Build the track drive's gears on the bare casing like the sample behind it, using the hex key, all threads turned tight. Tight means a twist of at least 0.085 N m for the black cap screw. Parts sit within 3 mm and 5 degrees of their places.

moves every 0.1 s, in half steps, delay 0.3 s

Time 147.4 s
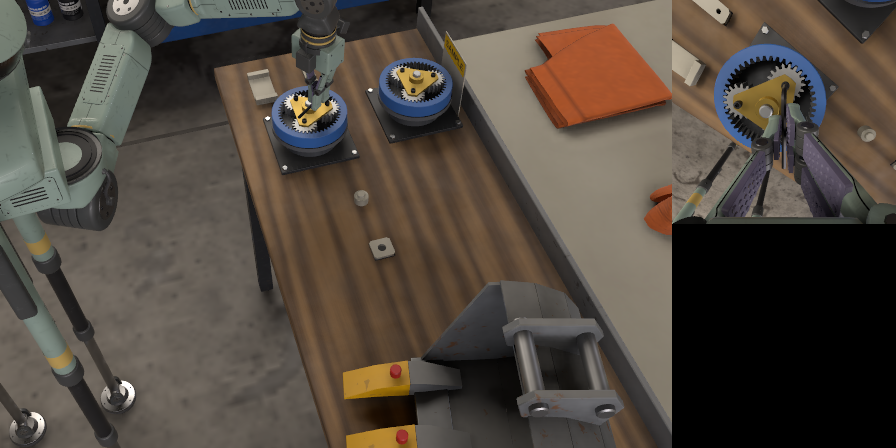C552 R489755537497600505575505434004e408723555

R503502536502614499500e484506506
R510502534501614498500e493506504
R517502531501614498500e505512503
R524502527501616498500e511504499
R528502520502614499500e517504498
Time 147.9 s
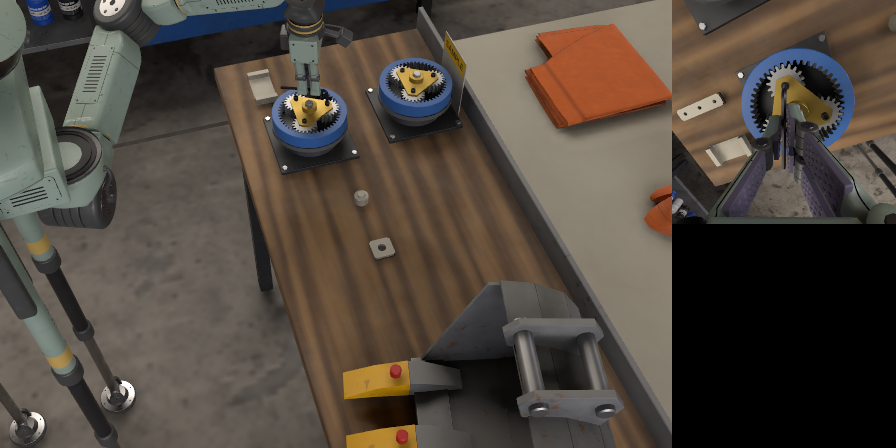C552 R486755546502600505479505402004e401725557

R534502513502614499500e527514499
R535502507501614498500e528502495
R537502501499616498500e531498492
R535502493499614496500
R533502486499614498500e534502490
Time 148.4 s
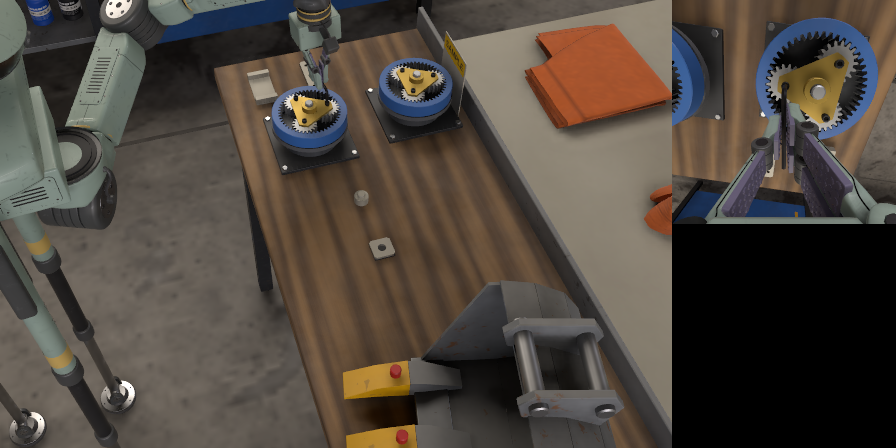C552 R492755552505600501405505468004e405727557

R530502479499614498500e532498488
R524502473501614498500e532506490
R518502470499612498500
R511502472498594499500
R506500479498570499500
